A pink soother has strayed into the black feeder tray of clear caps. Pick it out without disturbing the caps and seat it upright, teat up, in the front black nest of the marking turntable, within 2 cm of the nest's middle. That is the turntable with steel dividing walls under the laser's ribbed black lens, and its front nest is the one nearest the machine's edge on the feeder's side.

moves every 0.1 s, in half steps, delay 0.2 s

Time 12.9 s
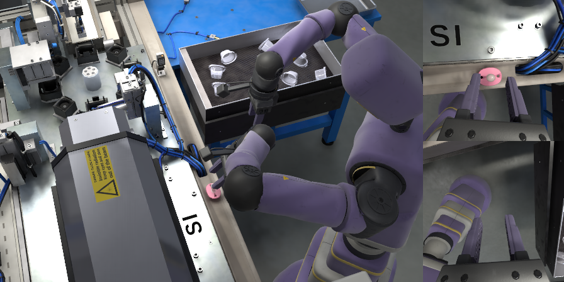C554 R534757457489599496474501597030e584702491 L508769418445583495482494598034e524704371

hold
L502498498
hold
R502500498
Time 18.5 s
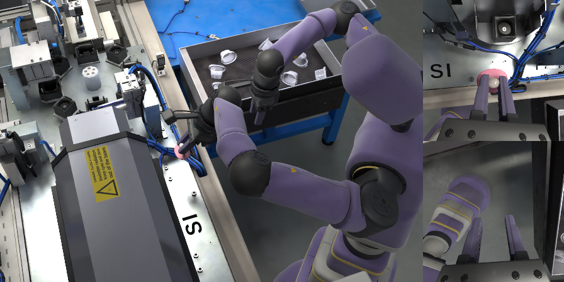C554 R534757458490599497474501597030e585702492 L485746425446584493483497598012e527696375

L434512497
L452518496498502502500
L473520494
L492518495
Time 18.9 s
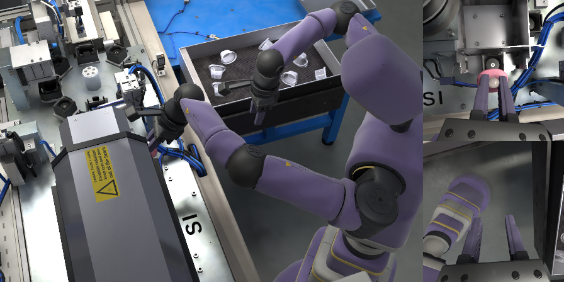C554 R534757458490599497474501597030e585702492 L467748426446584491482499598012e526704384

L502510496
hold
hold
hold
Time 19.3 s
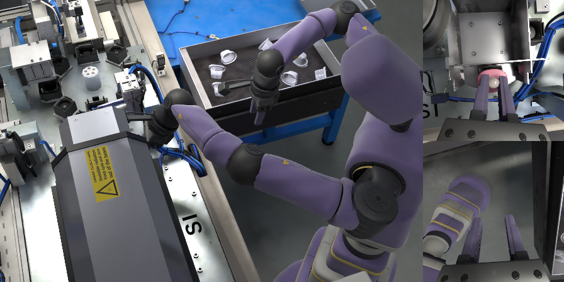C554 R534757458490599497474501597030e585702492 L462751425445583491483499599012e526707387

hold
hold
L507500493
hold
L506498496
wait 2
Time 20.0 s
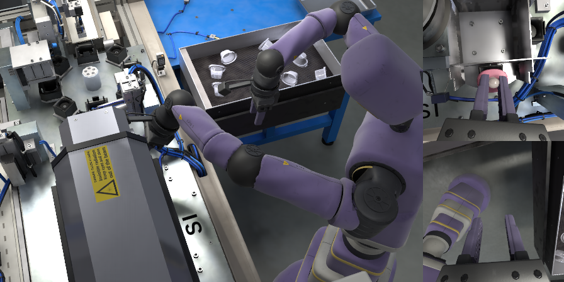C554 R534757458490599497474501597030e585702492 L463752425445583491483500599012e526707386

L506508496500498500500
L504516496
L504520498
L506522498
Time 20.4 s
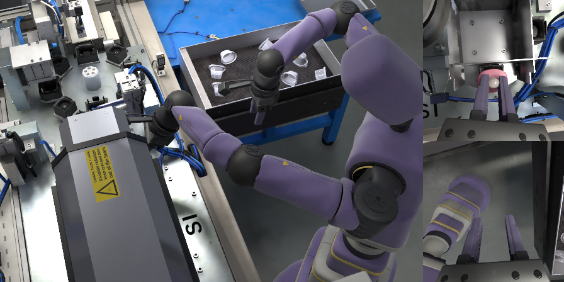C554 R534757458490599497474501597030e585702492 L463753425445583491482500598012e526708386

L506518496
L506510496
hold
hold
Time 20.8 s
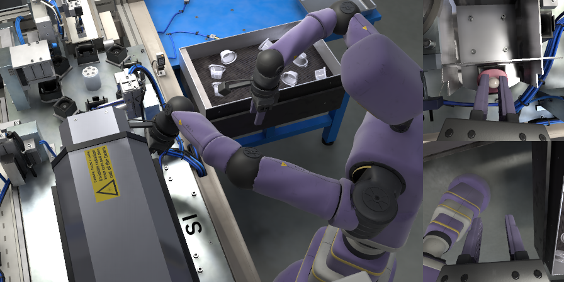C554 R534757458490599497474501597030e585702492 L462757425445583491482500598012e526710387

L506498498
hold
L506500498500500502515
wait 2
L504498496
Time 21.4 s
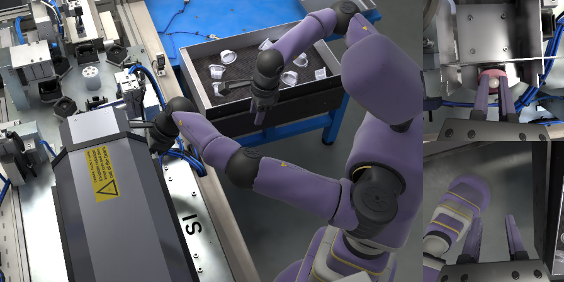C554 R534757458490599497474501597030e585702492 L463758425445583491482500598012e526710387

L506494496
L508484497
L512468499
L522446502e504470506
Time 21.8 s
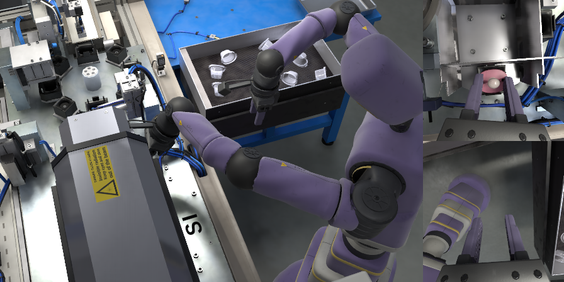C554 R534757458490599497474501597030e585702492 L463757425445583491483500598027e526710387

L537432507e506458502
L562438517e508458497
L580454524e510462497
L585464527
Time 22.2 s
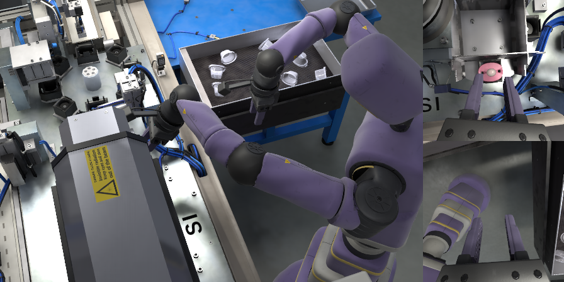C554 R534757458490599497474501597030e585702492 L467747427444583491483499598027e527703385

L580470526500498498500
L562478519
R502500498 L539488513
L520494504
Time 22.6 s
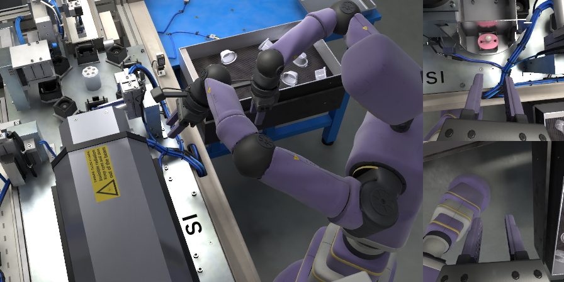C554 R534757458490599496474501597030e585702492 L484738433444583491482499598027e529694384

hold
hold
hold
hold
